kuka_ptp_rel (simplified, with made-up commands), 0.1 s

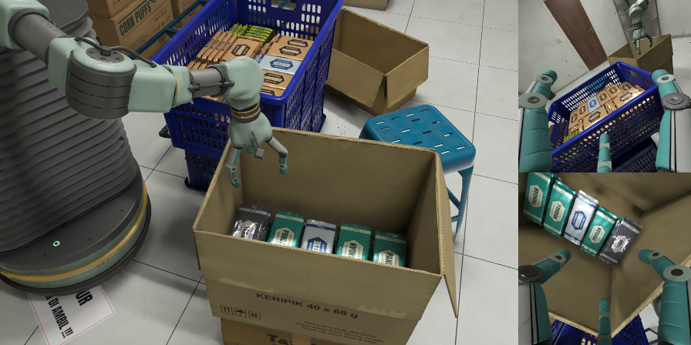R joints 83 90 -106 95 -120 75 44, 343 -608 598, 7 -9 -99, -55 83 -11, 109, tips 0 -63 147, 54 31 147, -54 31 147. L joints 27 40 -28 112 -87 55 -154, 475 66 767, 23 -96 -13, -97 -24 4, 142, tips 0 82 147, 71 -41 147, -71 -41 147. Torso joints 131. Camera -116 -1177 1346, 44 53 -73, 76 -65 -2

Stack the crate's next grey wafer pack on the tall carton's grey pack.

R: PTP_REL {A1 0.67, A2 1.31, A3 2.11, A4 2.25, A5 -3.38, A6 1.90, A7 0.49}
R: GRIP(142.1)
R: SET_thumb({thumb_x 0.0, thumb_y -0.9, thumb_z -0.9})
R: SET_index({index_x 1.5, index_y 0.6, index_z -0.8})
R: SET_middle({middle_x -1.5, middle_y 0.3, middle_z -0.8})
